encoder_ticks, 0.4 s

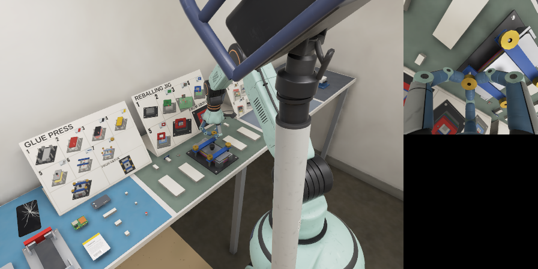R joints 29 38 91 5 44 -127, 466 -266 69, 0 0 -100, -9 100 0, 21, tips 0 -22 131, 15 8 131, -15 7 131. Torso joints 280. Base. Camera -145 566 839, 51 -62 -59, -78 -63 -1
2374,2482,3085,2104,2550,600,21,0,-22,131,15,8,131,-15,7,131,280,0,0,2048

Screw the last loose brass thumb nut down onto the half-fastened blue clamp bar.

2373,2492,3085,2104,2540,481,6,0,-18,130,12,5,129,-12,5,129,280,0,0,2048
